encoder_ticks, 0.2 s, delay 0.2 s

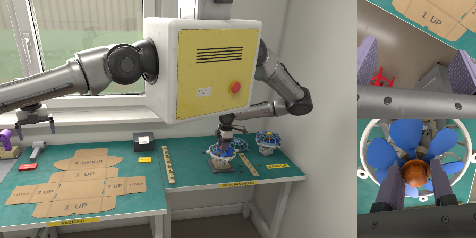R joints -18 57 -29 121 35 -72 155, 227 -341 890, 0 1 -100, -93 36 0, 36. L joints -8 79 -6 117 74 -83 27, 359 480 1100, 0 0 -100, 0 -100 0, 94. Torso joints 544. Base. Camera -605 426 1540, 79 -46 -41, -49 -87 3
1840,2696,1713,3423,2445,1230,3812,36,1958,2942,1983,3374,2886,1104,2359,94,544,0,0,2048

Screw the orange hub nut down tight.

1936,2760,1570,3424,2450,1279,3344,36,1958,2943,1983,3374,2886,1104,2359,94,544,0,0,2048
